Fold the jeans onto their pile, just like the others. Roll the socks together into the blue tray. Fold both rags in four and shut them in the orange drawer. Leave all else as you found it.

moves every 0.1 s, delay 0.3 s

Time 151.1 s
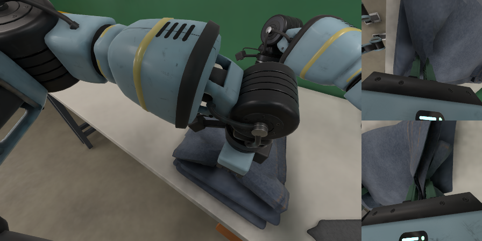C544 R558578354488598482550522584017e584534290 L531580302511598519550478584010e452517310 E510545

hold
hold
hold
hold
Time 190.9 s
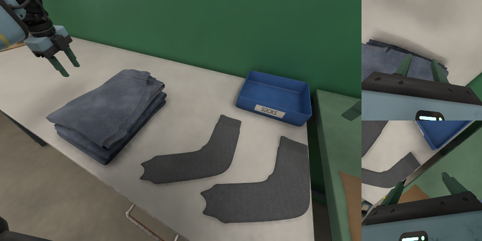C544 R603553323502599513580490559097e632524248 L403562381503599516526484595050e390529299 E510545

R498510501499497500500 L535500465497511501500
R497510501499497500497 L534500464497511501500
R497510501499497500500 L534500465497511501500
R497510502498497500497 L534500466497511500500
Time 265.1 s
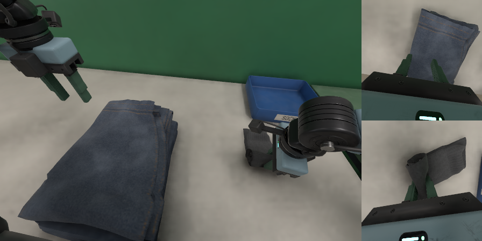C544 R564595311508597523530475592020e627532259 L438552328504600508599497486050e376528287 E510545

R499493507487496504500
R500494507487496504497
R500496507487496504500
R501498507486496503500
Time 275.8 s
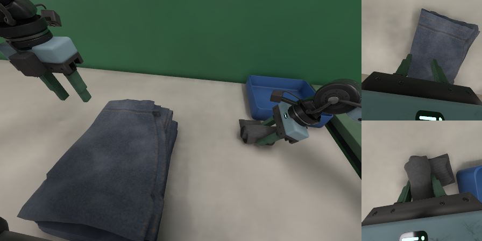C544 R565595334462590521520486597044e629542258 L438552328504600508599497486050e376528287 E510545

hold
R500500500500500500497
hold
R500500500500500500497
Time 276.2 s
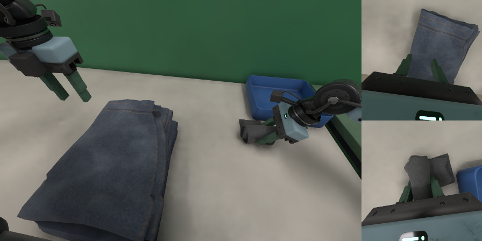C544 R566595334462590521520486597038e629542258 L438552328504600508599497486050e376528287 E510545

hold
R500501500500500500497
hold
R500501500500500499497
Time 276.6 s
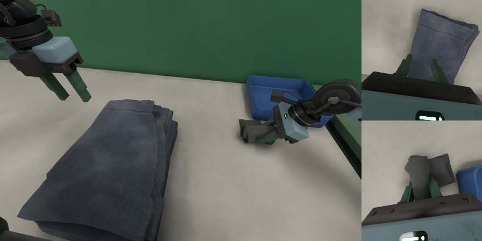C544 R566595334462590521520486597032e629542258 L438552328504600508599497486050e376528287 E510545

hold
R500500500500500500497
hold
R500500500500500500497
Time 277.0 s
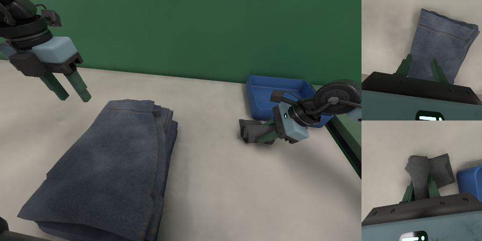C544 R566595334463590521519486597027e629541258 L438552328504600508599497486050e376528287 E510545

hold
R500500501500500500497
hold
hold
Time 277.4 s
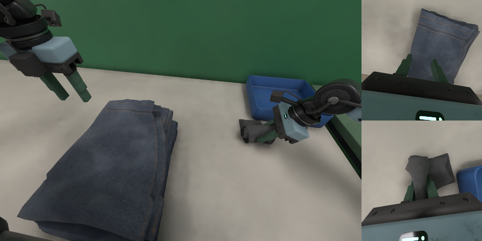C544 R566595334463590521520486597023e629541258 L438552328504600508599497486050e376528287 E510545

R500501500
hold
hold
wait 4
R500491500
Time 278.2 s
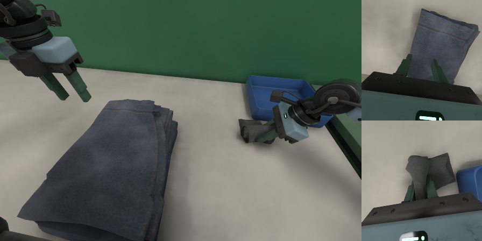C544 R566595334462590521520486597021e629542258 L438552328504600508599497486050e376528287 E510545

R500481500e501489498
R500476501500500500497
R500476500500500500496
R499476500
R500476501
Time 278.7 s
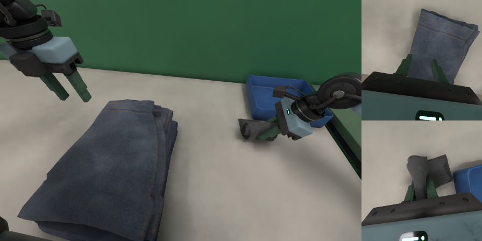C544 R566589334463590521520486597019e629539258 L438552328504600508599497486050e376528287 E510545

R500476501
R500477500
R500477501
R500479501
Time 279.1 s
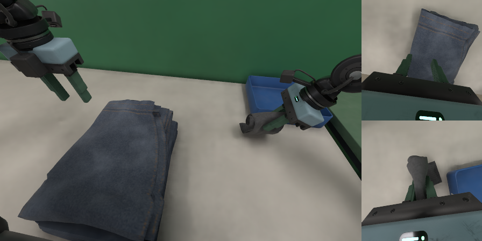C544 R566579334462590521520486597019e628535258 L438552328504600508599497486050e376528287 E510545

R500487500
R500495500
hold
hold
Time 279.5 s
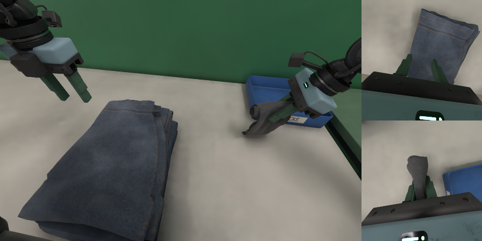C544 R566570334462590521520486597019e628532258 L438552328504600508599497486050e376528287 E510545

hold
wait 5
R502486503499506501500e499491499
R504472507498512502500e497483500
R507467510498514502500e496484501
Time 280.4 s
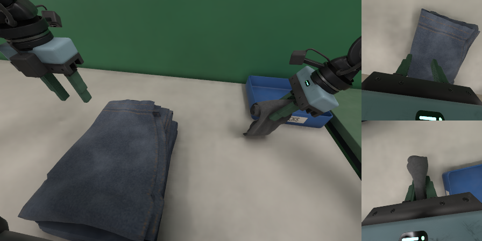C544 R566570334462590521520486597019e628532258 L438552328504600508599497486050e376528287 E510545

R510472511498515502500
R512478512498515503500
R513485512498515503500
R516492514499516502500
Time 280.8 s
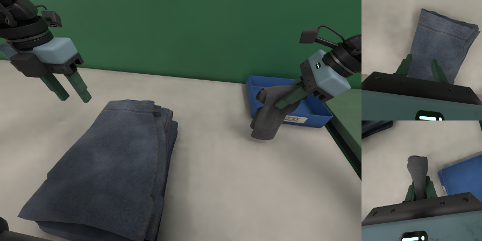C544 R569558338464590525538490592019e626525258 L438552328504600508599497486050e376528287 E510545

R521497516500518502500
R527499519500520502500
R531499521500520503500
R534499522501520503500
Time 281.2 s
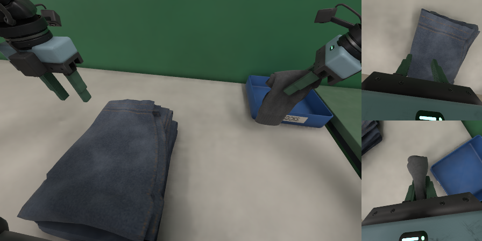C544 R575553344467589532559493580019e626524258 L438552328504600508599497486050e376528287 E510545

R536499523501520502500
R537499524500519502500e495496505
R536500524500519502500
R534500523500520502500
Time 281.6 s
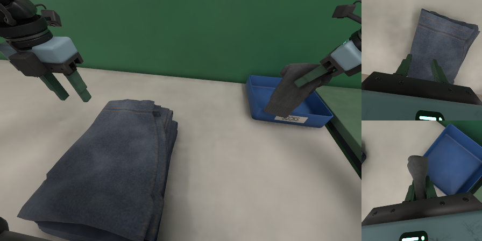C544 R590553353474588541581496559018e626524259 L438552328504600508599497486050e376528287 E510545

R530501523501520502500
R527502524501518502500
R526505525501516502500
R525509526501515502500
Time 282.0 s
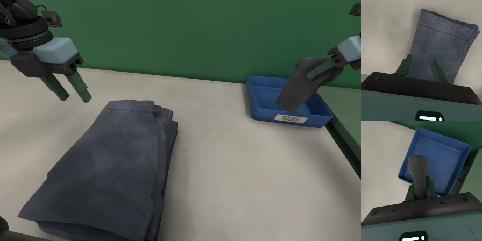C544 R604553364483587547594500534018e622523263 L438552328504600508599497486050e376528287 E510545

R524512526502515501500
R522515525502516501500
R520517522501516501500
R515518517501515502500
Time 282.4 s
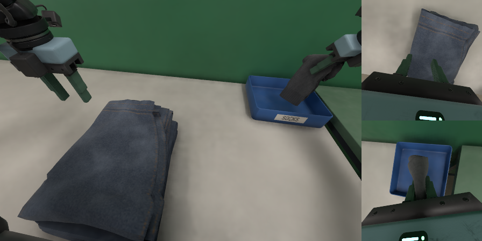C544 R615556375492586551599503512018e615525271 L438552328504600508599497486050e376528287 E510545

R510518511502514502500
R505519506502508502500
R501520502501502503500
R498522500501499503500
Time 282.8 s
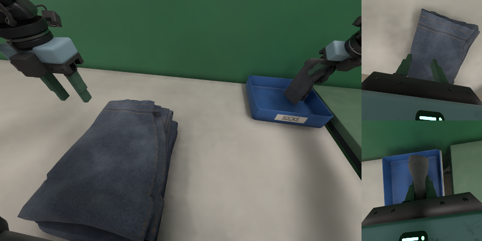C544 R621564382500585553599506489018e607529277 L438552328504600508599497486050e376528287 E510545

R497521500501498504500
R494518501501497505500
R491515502501496506500
R486514502501496506500
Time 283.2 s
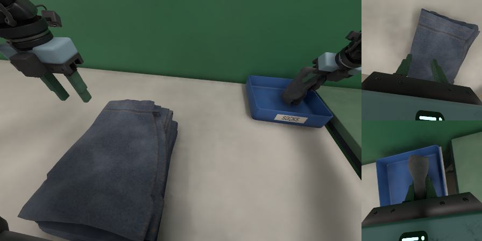C544 R621573383496584554599511489018e609534277 L438552328504600508599497486050e376528287 E510545

R484513503501497506500
R483512503501497506500
R482511503501496506500
R483511503501496506500
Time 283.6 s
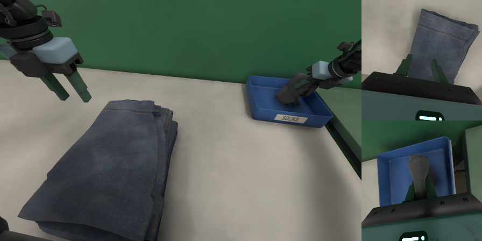C544 R616579384486583555598520495018e609538277 L438552328504600508599497486050e376528287 E510545

R484511503501496506500
R484511503501496506500
R483511503501496507500
R482510503502496507500
